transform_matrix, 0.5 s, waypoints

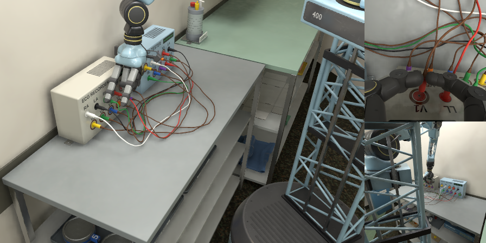R 623 -404 106, 10 6 -99, 73 68 11, 3, tips 0 -15 157, 30 126 155, 0 11 160, -30 123 158. Base. Camera 1048 683 790, -42 -70 -57, -87 48 4
matrix: -0.681 0.726 0.096 0.623 0.732 0.679 0.058 -0.404 -0.023 0.109 -0.994 0.106; gripper: 0.003; thumb: 0.000 -0.015 0.157; index: 0.030 0.126 0.155; middle: 0.000 0.011 0.160; ring: -0.030 0.123 0.158
base: 0.000 0.000 0.000

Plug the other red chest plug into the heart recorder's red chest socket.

matrix: -0.672 0.725 0.149 0.629 0.734 0.679 0.004 -0.416 -0.098 0.112 -0.989 0.108; gripper: 0.000; thumb: 0.000 -0.004 0.151; middle: 0.000 -0.006 0.150; ring: -0.030 0.126 0.156
base: 0.000 0.000 -0.001
